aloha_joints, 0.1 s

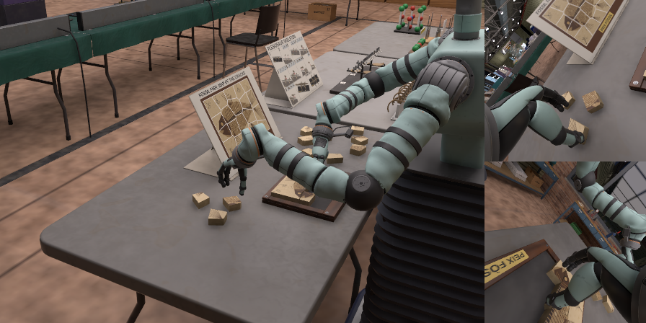R joints 60 19 -72 91 84 -51 -10, 359 139 76, 2 16 -99, -13 98 15, 55, tips 13 6 105, 18 74 106, 4 75 105. L joints 20 47 -4 94 76 -77 13, 520 372 103, 1 -1 -100, -94 34 -1, 51, tips 13 -7 105, 18 -71 106, 3 -70 105. Torso joints 253. Base. Camera -55 1443 771, 41 -80 -44, -88 -47 2
[0.357, 0.828, -0.067, 1.639, 1.330, -1.352, 0.232, 0.63, 0.013, -0.007, 0.105, 0.018, -0.071, 0.106, 0.003, -0.070, 0.105, 1.050, 0.328, -1.251, 1.596, 1.458, -0.886, -0.182, 0.69, 0.013, 0.006, 0.105, 0.018, 0.074, 0.106, 0.004, 0.075, 0.105, 0.253, 0.000, 0.000, 0.000]

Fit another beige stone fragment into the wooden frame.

[0.356, 0.828, -0.066, 1.640, 1.330, -1.352, 0.232, 0.64, 0.013, -0.007, 0.105, 0.018, -0.071, 0.105, 0.003, -0.071, 0.105, 1.065, 0.457, -1.263, 1.684, 1.611, -0.963, -0.289, 0.62, 0.013, 0.008, 0.105, 0.018, 0.072, 0.106, 0.004, 0.074, 0.105, 0.253, 0.000, 0.000, 0.000]
